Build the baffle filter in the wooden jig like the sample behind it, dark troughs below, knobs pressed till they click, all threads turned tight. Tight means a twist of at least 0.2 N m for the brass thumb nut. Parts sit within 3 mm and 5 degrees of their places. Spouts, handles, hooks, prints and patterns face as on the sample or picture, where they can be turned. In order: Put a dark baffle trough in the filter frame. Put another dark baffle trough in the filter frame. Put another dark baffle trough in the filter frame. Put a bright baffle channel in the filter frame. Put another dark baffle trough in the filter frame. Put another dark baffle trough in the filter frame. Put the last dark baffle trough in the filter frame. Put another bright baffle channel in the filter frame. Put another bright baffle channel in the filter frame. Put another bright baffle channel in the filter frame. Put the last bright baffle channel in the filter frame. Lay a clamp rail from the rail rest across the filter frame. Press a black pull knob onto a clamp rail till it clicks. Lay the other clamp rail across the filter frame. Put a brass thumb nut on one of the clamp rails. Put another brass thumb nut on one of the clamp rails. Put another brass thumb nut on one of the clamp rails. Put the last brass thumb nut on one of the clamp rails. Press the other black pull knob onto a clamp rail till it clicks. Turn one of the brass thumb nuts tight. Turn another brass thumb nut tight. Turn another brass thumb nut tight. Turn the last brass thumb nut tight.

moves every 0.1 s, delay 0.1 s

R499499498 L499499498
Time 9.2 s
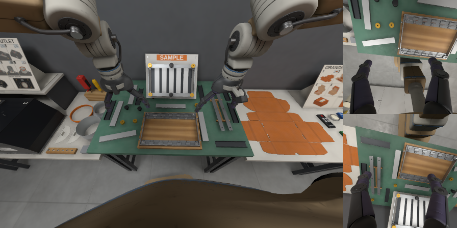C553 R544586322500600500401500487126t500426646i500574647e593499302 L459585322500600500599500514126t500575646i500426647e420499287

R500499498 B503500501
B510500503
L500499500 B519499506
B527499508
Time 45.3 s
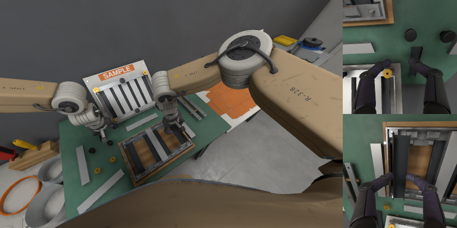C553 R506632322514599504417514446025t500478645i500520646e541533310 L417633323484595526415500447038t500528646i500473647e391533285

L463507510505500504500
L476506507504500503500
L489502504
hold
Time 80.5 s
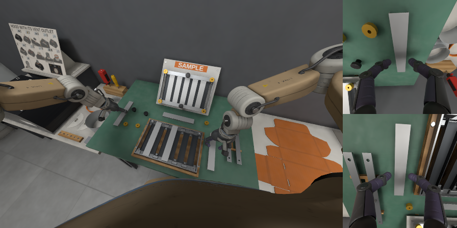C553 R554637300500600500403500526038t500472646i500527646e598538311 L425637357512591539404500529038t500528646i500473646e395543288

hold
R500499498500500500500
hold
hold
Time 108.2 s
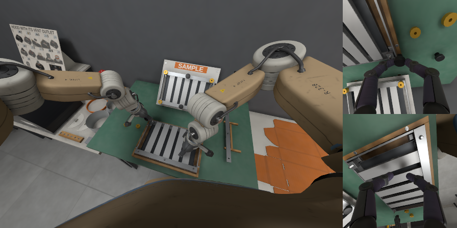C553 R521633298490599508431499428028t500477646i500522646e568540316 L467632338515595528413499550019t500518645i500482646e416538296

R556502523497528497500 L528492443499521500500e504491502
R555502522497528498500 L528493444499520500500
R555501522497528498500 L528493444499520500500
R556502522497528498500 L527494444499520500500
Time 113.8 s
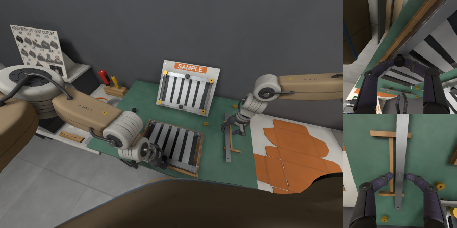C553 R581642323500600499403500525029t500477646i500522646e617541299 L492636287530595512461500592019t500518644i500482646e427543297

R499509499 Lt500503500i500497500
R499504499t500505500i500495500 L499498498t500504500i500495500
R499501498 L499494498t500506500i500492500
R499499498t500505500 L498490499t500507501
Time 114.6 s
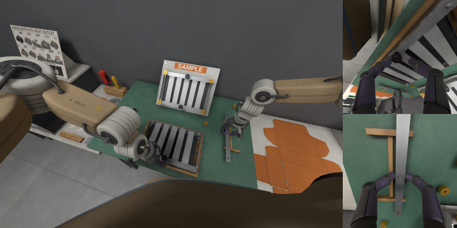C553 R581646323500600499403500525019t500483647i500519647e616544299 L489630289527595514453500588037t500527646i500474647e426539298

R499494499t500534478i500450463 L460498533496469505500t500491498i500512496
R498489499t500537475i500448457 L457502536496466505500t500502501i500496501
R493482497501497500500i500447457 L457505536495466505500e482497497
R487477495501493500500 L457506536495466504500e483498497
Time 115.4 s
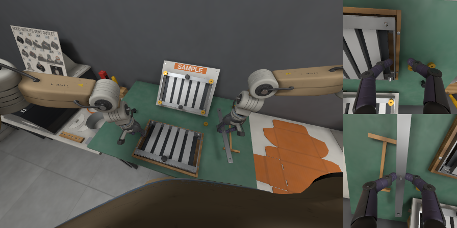C553 R569633321500600501400500502014t500486645i500517646e613538302 L455634319502599512401500515033t500526646i500476647e411537295

R452484497499473500500 L460506535494468500500
R451491500500472500500 L462506532495470499500
R450498502500472500500e452497520 L467507527496474499500
R449501502500472500500e449500516 L473506523497479499500
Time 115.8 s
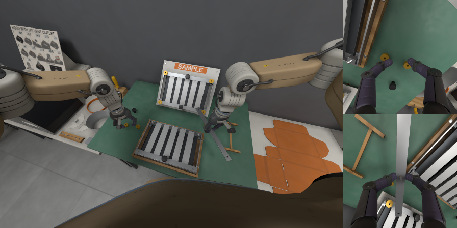C553 R550628320500600500407500463014t500486645i500517646e598535311 L439637333499600503405500470033t500526646i500476647e410540294

R450503503500472500500e449500513 L482505514498486500500
R451504502500472501500 L491502507499493500500
R451504503501472501500 L496500501500497500500
R452504503501473501500
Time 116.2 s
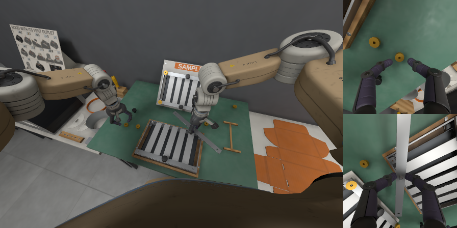C553 R529630322500600499430500429014t500486645i500517646e578534316 L433639339500600499411500454033t500526646i500476647e414543295

R455504503501474500500
R457504503500475500500
R464505502500480501500
R472505501501484501500
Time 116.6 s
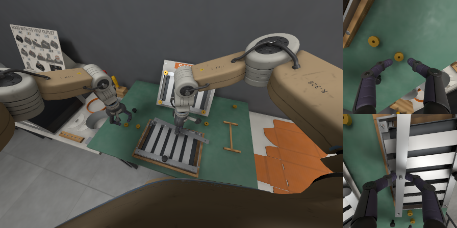C553 R511632323501600499459500409014t500486645i500517646e558536315 L433639339500600500411500453033t500526646i500476647e414543295

R485503500501490501500
R494500500
hold
R501498499500500500500
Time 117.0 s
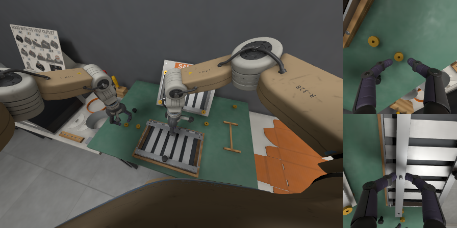C553 R504634324500600500470500404014t500486645i500517646e550537313 L433639339500600500411500454033t500526646i500476647e414543295

hold
hold
hold
hold
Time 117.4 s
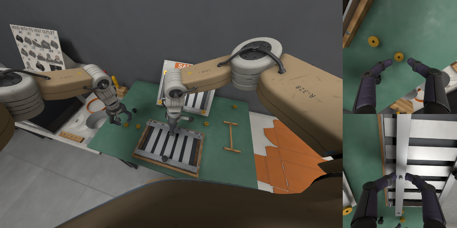C553 R504634324500600500471500404014t500486645i500517646e550537313 L433639339500600500411500454033t500526646i500476647e414543295

hold
hold
L501498498
R503498499 L502498498
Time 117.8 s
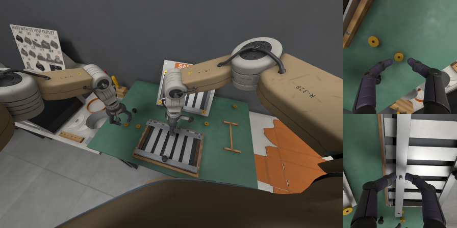C553 R504634324500600500470500404014t500486645i500517646e550537313 L433639339500600500411500454033t500526646i500476647e414543295

hold
hold
R501498498
hold
hold
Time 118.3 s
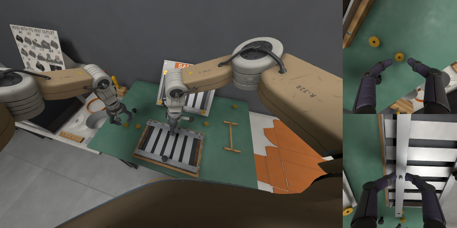C553 R505634324500600500471500404014t500486645i500517646e551537313 L433639339500600500411500454033t500526646i500476647e414543295

hold
hold
hold
R501498501
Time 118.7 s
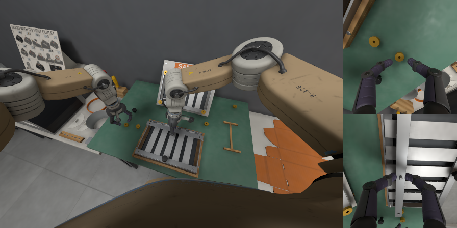C553 R505634324500600500470500404014t500486645i500517646e551537313 L433639339500600500411500454033t500526646i500476647e414543295

R502499503
R504499508
R505500513500499500500
R505500515
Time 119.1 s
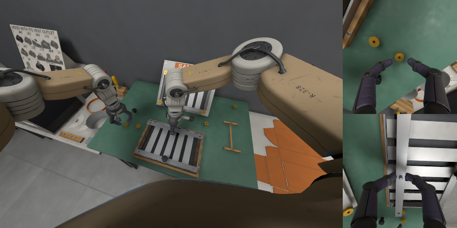C553 R506635326500600500471500404014t500486645i500517646e551538313 L433639339500600500411500454033t500526646i500476647e414543295

R505501513t500535477i500447456
R504503508500500500500
R502505503
R501505500
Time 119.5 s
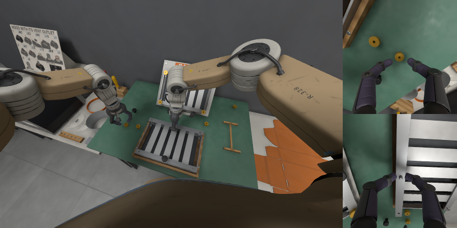C553 R507636331500600499471499404014t500486645i500517646e550538313 L433639339500600500411500454033t500526646i500476647e414543295

R501504498
R501502498
hold
R501499499
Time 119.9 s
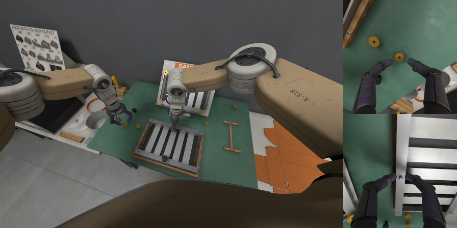C553 R507639331500600499471499404014t500486645i500517646e550540313 L433639339500600500411500454033t500526646i500476647e414543295

hold
hold
hold
R501498499t500532481i500451463 L501500498
R501500499t500524488i500461477 L501502498
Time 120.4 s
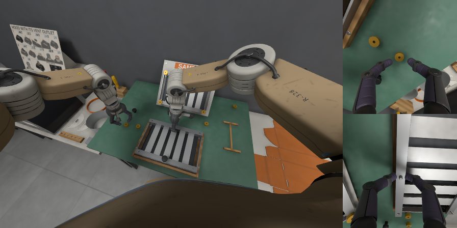C553 R507639332500600499471499404014t500486645i500517646e550541313 L433639339500600500411500454033t500526646i500476647e414543295

R501501498t500508497i500485495 L501507498
R501501498t500499500i500501500 L501511498
R501500499t500497500i500503500 L502513499
R502501499t500497499i500504500 L502512499t500494500i500505500
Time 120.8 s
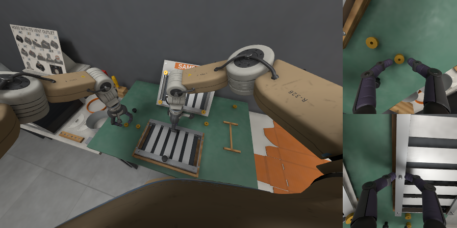C553 R507640332500600499471499404018t500483646i500518646e549541313 L434643339500600500411500454033t500526646i500476647e415545295

L501508499
R502499498 L500504498t500494500i500505500
R502496498i500503501 L501501498t500494500i500505500
R501493498i500503501 Lt500499500i500502500
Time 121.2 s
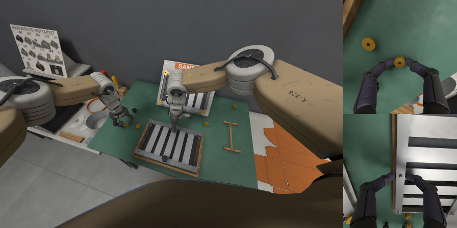C553 R507640332500600499471499404023t500481645i500520646e549541313 L434647339500600500411500454023t500520646i500480647e417549295

R501488499t500499501 L501497498t500490496i500515495
R504485500500502501500t500497501 L500495497t500481491i500529486
R515485503501508502500e520489505 L501491496500501500500t500474486i500538478
R528487506501515503500t500495501i500503500e534490507 L504486493500503500500t500475487i500537479
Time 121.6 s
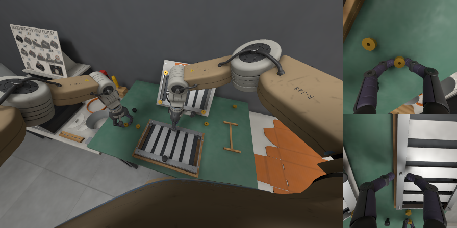C553 R508635332499600499469499405027t500479645i500522647e551539313 L434646339500600500411500454019t500517646i500482646e417548295

R543491510502523504500 L512480482500509501500t500475487i500537479
R552495513503528505500i500502500 L519476471500516501500t500475488
R558497514504531505500 L525478460500523500500e484480497
R558497514504532505500 L528480455500526500500e491481499
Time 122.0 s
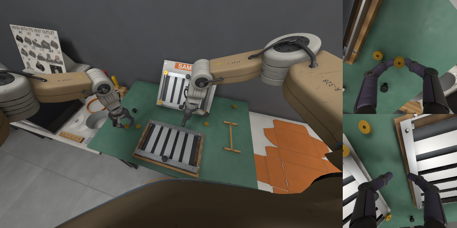C553 R525633337494600505439500420033t500475646i500525647e570536316 L439639331499600501405499468018t500517645i500482646e411543294

R557498514504531504500 L529482452499528500500
R557499516505531503500 L530483452499528500500
R555500517505531502500 L529486455499527500500
R554500518506531502500e534502486 L527488457499525500500
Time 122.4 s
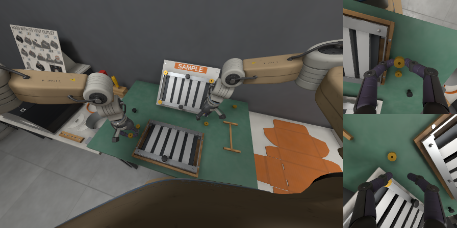C553 R549632344492599514411500455033t500475646i500525647e594537312 L451632312499600501400499507018t500517645i500482646e408536294

R553501521506532501500e529501486 L523492463499522500500
R552502523507532500500e521503489 L518496470499517500500
R550504524507531500500 L510500480499511500500
R549504526507531499500 L505501490499506499500
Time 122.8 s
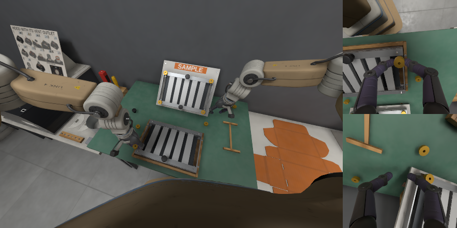C553 R568634352498597523400500493033t500475646i500525647e606538307 L459630300499600501406499533018t500517645i500482646e413534295

R547504526506531498500 L501500496
R547504527506531497500
R545504526506530497500
R542504524506529497500
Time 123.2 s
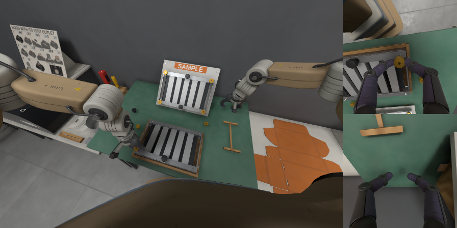C553 R592636365514594530409500542033t500475646i500525647e609541305 L460630297500600500408500538018t500517645i500482646e413535295

R537505521505525496500
R530504517504521496500
R519502511503514497500
R510501506502508498500
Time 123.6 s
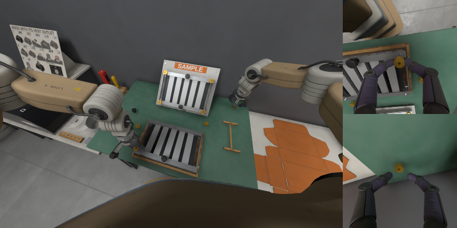C553 R607638374528592528429500570033t500475646i500525647e602546308 L460630297500600500407500538018t500517645i500482646e413535295

hold
hold
hold
R499498498
hold
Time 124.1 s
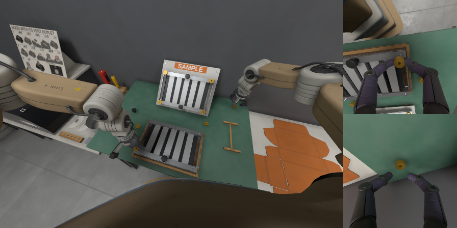C553 R609639375530591528432500573033t500475646i500525647e599548309 L460630297500600500407500538018t500517645i500482646e413535295

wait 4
R497497497 L498499499
hold
hold
hold
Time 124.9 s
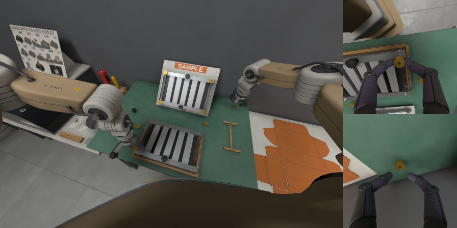C553 R608639375530591528432500573033t500475646i500525647e599548309 L460630297500600500407500538018t500517645i500482646e413535295

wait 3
L499500499
L499502499
L499506498
L499509498
L498509498
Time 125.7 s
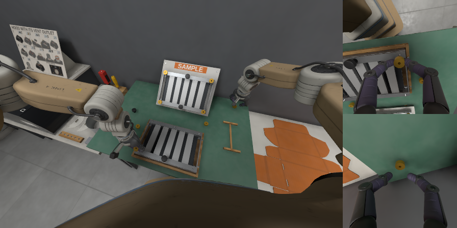C553 R608639375530591528432500573033t500475646i500525647e599548309 L460631297500600500407500538018t500517645i500482646e413536295

L498509498
L499507498
L500505498t500476488i500538478
L500504498
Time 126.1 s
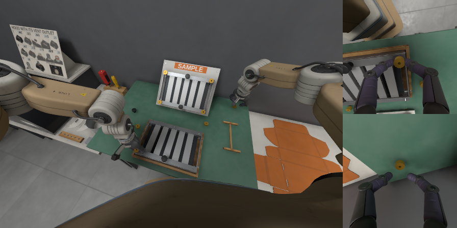C553 R608639375530591528432500573033t500475646i500525647e599548309 L459635297500600500407500538018t500517645i500482646e413539295

L499503499
hold
hold
R499498498
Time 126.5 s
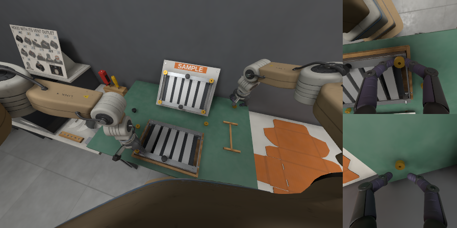C553 R608639375530591528432500573033t500475646i500525647e599548309 L460637297500600500407500538018t500517645i500482646e414540295

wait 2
R499499498 Lt500481492i500530485
R498502497 Lt500493498i500511497
R498507496 Lt500501500i500499500
R498511496 L499498499t500503500i500497500
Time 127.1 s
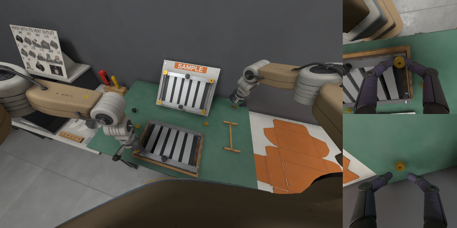C553 R608640375530591528432500573033t500475646i500525647e599548309 L459637297500600500407500538020t500518646i500481646e413540295

R498512497 L499494499t500505500i500496500
R498512497t500506500i500495500 L499489499t500506500i500495500
R499508498 L496485500t500505500
R499504498t500506500i500495500 L490484503i500498500
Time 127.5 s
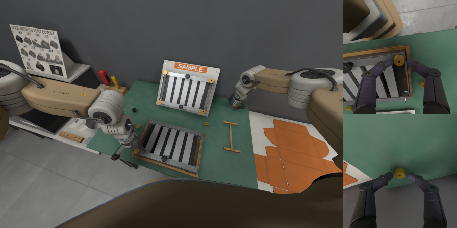C553 R608646374530591528432501573028t500478646i500523647e597552309 L459634297500600500407500538031t500524646i500476647e413539295

Rt500506500i500495500 L475488511e479485494
R499498498t500501500i500499500 L462495518e470489490
R499497498t500510496i500485495 L456505521
R499496498500500501500t500519491i500471487 L457512520
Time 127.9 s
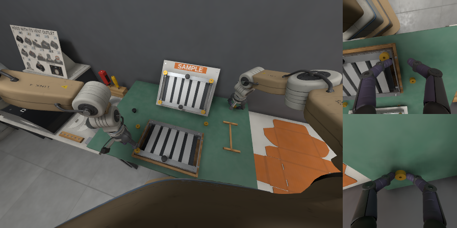C553 R608647374530591528432500573022t500481647i500521647e596553309 L448631303500600500407500538033t500525646i500475647e405534293

R498491497500499501500t500521490i500469485 L467511515
R494486494499498501500t500513494i500479491e504489501 L478508510
R481482486497494503500t500510496i500483493e509483500 L489503504
R467480478495491505500e512481498
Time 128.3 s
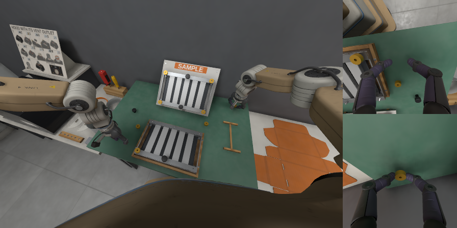C553 R606643373528592527430500571019t500483646i500519646e599551309 L436636309500600500407500538034t500525646i500475647e397536289

R456481472494487506500t500513495i500481492
R450483469493485506500t500515493i500477490
R447484468492485505500t500518492i500474488 L500499499
R445485467491484505500t500520490i500470485
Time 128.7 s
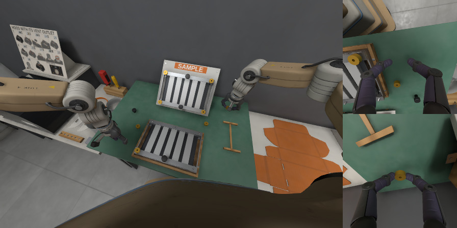C553 R588637362516596524418499557019t500483645i500519646e604544307 L436636309500600500407500538034t500525646i500475647e396536289

R444486468491484505500t500522489i500467482
R445487469491484504500t500525488i500464480e480492510
R444490473490485504500t500524488
R443492478490485503500
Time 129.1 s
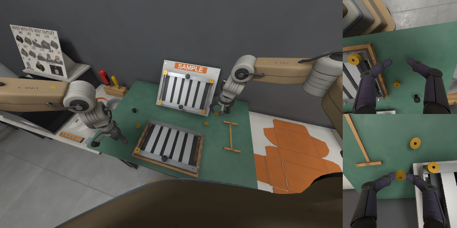C553 R565632350506599515407500538018t500483645i500518646e601541309 L436636309500600500407500538034t500525646i500475647e396536289

R446497484491486503500
R448500489492487503500t500519492i500471486e456499512
R459501494493490502500t500512495i500480491e459494508
R470500497496493501500t500510496i500483493
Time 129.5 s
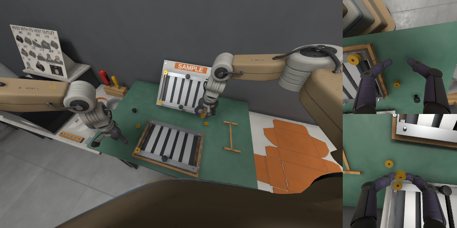C553 R546632344501600504402500521019t500483645i500518646e586540314 L436636309500600500407500538034t500525646i500475647e397536289

R484499498t500513495i500479491
R494499498499499501500t500511496i500483493
hold
hold
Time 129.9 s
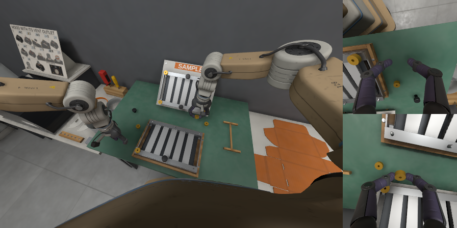C553 R538632344500600500401500515020t500482645i500518646e578539316 L436636309500600500407500538034t500525646i500475647e397536289

hold
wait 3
R502499499
L501499499
hold
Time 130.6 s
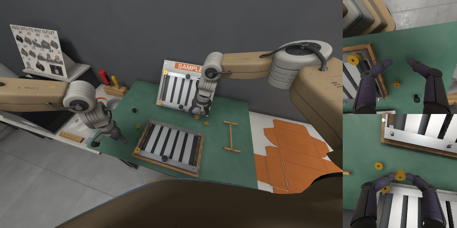C553 R538632344499600500401500515020t500482646i500518646e578539316 L436636309500600500407500538034t500525646i500475647e397536289

hold
hold
B500502496
B501506485
B503513469
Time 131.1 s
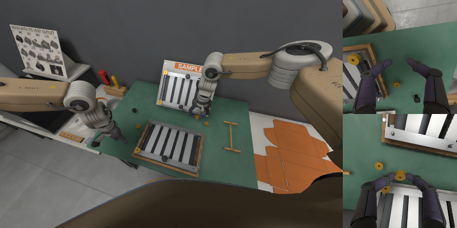C553 R538632344499600500401500515020t500482646i500518646e578539316 L436636309500600500407500538034t500525646i500475647e397536289

B505519452
R499499499 B506524440
B507528430
B508530428
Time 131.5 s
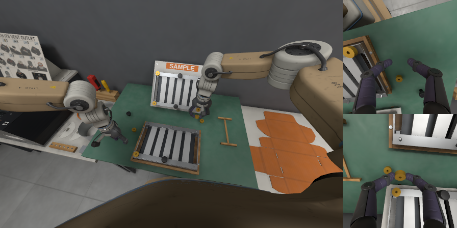C553 R538632344499600500401499515020t500482646i500518646e578539316 L436636309500600500407500538034t500525646i500475647e396536289

B508529429
B507527433
L501498499 B506523442
B504518456
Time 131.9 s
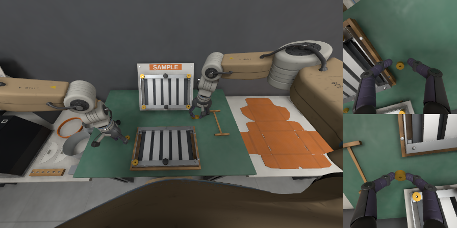C553 R538632344500600500401500515020t500482646i500518646e579539316 L437636309500600500407500538034t500525646i500475647e397536289

B503511471
hold
hold
hold
